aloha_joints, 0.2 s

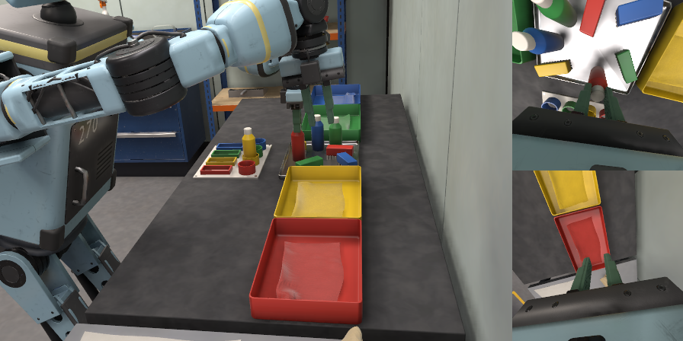R joints 118 17 -85 65 -90 97 -40, 605 -116 319, 13 -1 -99, 99 -4 13, 24. L joints 88 57 -72 85 79 -91 25, 519 409 125, -1 2 -100, -3 -100 -2, 23. Torso joints 475. Base. Camera 632 -1043 618, -16 91 -39, 99 13 -8
[1.529, 0.997, -1.258, 1.488, 1.378, -1.595, 0.431, 0.21, 2.056, 0.295, -1.479, 1.130, -1.575, 1.698, -0.696, 0.22, 0.475, 0.000, 0.000, 0.000]

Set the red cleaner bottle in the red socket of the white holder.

[1.549, 1.011, -1.244, 1.518, 1.392, -1.631, 0.445, 0.16, 2.056, 0.295, -1.480, 1.130, -1.575, 1.698, -0.696, 0.22, 0.476, 0.000, 0.000, 0.000]
